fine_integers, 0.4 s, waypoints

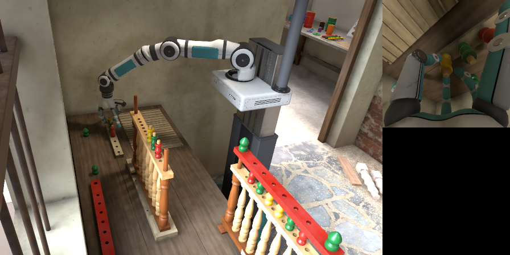R 675 -346 67, 0 0 -100, 100 1 0, 39, tips 0 -27 146, 113 -37 129, 16 22 146, -16 22 146, -113 -37 129. Base. Camera 890 1251 1004, -36 -77 -52, -92 38 7
67539,-34621,6704,-22137,-22255,-12,3850,0,-2741,14600,11271,-3682,12908,1581,2215,14636,-1560,2220,14609,-11271,-3657,12933,0,0,0

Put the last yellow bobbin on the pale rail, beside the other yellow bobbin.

67555,-34608,6440,-22151,-22266,-19,3528,0,-2545,14600,11215,-3681,12931,1381,1965,14636,-1460,1970,14609,-11271,-3650,12947,2,0,0
